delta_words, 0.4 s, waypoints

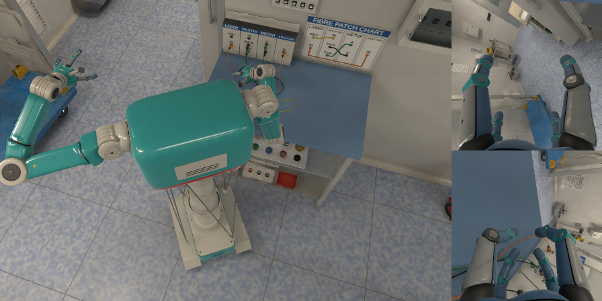R 62 1260 1154, -53 68 50, 9 -55 83, 38, tips 0 -26 123, 26 0 123, 0 26 123, -26 0 123. L -588 936 900, 11 47 88, 91 30 -27, 126, tips 0 73 123, 73 0 123, 0 -73 123, -73 0 123. Base. Camera 1364, -1 87 49, 100 1 0

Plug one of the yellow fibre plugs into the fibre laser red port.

R right 22 down 11 near 82 tipnear 4 ccw 25 tipright 3 close 1t500500501i501500500m500500500r500500500 L right 0 B500500500
